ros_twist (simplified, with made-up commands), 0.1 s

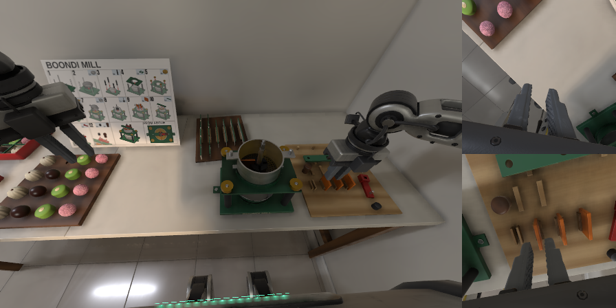R 343 -310 924, 0 0 -100, -2 -100 0, 17. L 341 290 1061, 1 0 -100, 57 -82 0, 20. Base. Camera 118 -4 1294, 66 -4 -75, -6 -100 0

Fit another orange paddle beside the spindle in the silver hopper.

right_twist: {linear: {x: 0.000, y: 0.001, z: -0.079}, angular: {x: 0.00, y: 0.00, z: 0.00}}
right_gripper: {position: 0.017}
left_twist: {linear: {x: 0.000, y: 0.000, z: 0.000}, angular: {x: 0.00, y: 0.00, z: 0.00}}
left_gripper: {position: 0.020}
cmd_vel: {linear: {x: 0.000, y: 0.000}, angular: {z: 0.00}}
